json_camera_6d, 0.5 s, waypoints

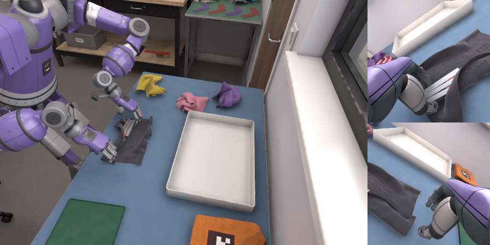R -293 114 857, -1 67 74, 97 19 -15, 45, tips 15 17 124, 21 77 125, 4 77 125, -12 78 122. L -245 -4 1068, -3 77 64, -98 -15 14, 35, tips 15 -21 124, 21 -72 125, 4 -71 125, -12 -70 122. Base. Camera 762, 3 -72 -69
{"right": {"position": [-0.293, 0.114, 0.857], "rotation": [0.245, -0.717, 0.653, 0.969, 0.192, -0.154], "gripper": 0.045, "thumb": [0.015, 0.017, 0.124], "index": [0.021, 0.077, 0.125], "middle": [0.004, 0.077, 0.125], "ring": [-0.012, 0.078, 0.122]}, "left": {"position": [-0.245, -0.004, 1.068], "rotation": [-0.201, 0.623, -0.756, -0.979, -0.149, 0.138], "gripper": 0.035, "thumb": [0.015, -0.021, 0.124], "index": [0.021, -0.072, 0.125], "middle": [0.004, -0.071, 0.125], "ring": [-0.012, -0.070, 0.122]}, "base": [0.000, 0.000, 0.000]}

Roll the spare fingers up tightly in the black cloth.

{"right": {"position": [-0.293, 0.115, 0.857], "rotation": [0.245, -0.717, 0.653, 0.969, 0.191, -0.154], "gripper": 0.045, "thumb": [0.015, 0.017, 0.124], "index": [0.021, 0.077, 0.125], "middle": [0.004, 0.077, 0.125], "ring": [-0.012, 0.077, 0.122]}, "left": {"position": [-0.245, -0.004, 1.068], "rotation": [-0.201, 0.623, -0.756, -0.979, -0.149, 0.138], "gripper": 0.044, "thumb": [0.015, -0.017, 0.124], "index": [0.021, -0.076, 0.125], "middle": [0.004, -0.076, 0.125], "ring": [-0.012, -0.079, 0.121]}, "base": [0.000, 0.000, 0.000]}
